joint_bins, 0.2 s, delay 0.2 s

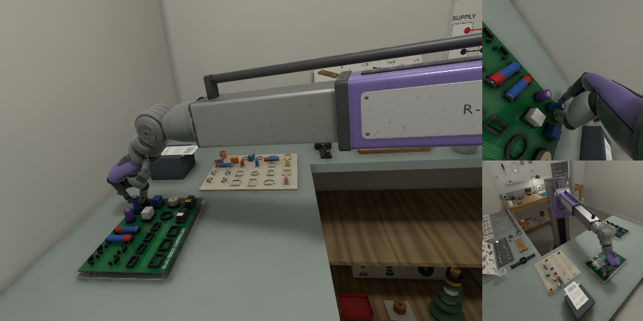R joints 1 86 209 -8 -42 -17, 867 -32 56, 12 -31 -94, 97 23 5, 0, tips 16 36 122, 17 63 122, 7 33 70, -8 28 64, -17 31 56. Torso joints 649. Base. Camera 380 432 376, 37 -85 -38, -93 -36 -10

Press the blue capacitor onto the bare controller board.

128 128 128 128 128 128 1 128 128 128 128 128 128 128 128 128 128 128 128 128 128 128 128 128 128 128
